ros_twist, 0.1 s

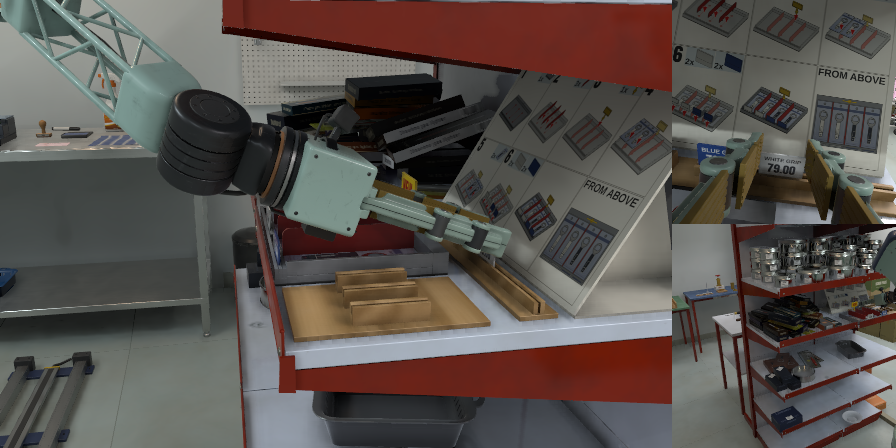R 1043 -664 376, 94 1 -35, 1 -100 0, 48. Base. Camera 745 -1328 599, 18 94 -29, 98 -18 0

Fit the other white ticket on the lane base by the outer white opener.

twist: {linear: {x: 0.002, y: 0.010, z: 0.100}, angular: {x: 0.00, y: 0.00, z: 0.00}}
gripper: {position: 0.039}
cmd_vel: {linear: {x: 0.000, y: 0.000}, angular: {z: 0.00}}
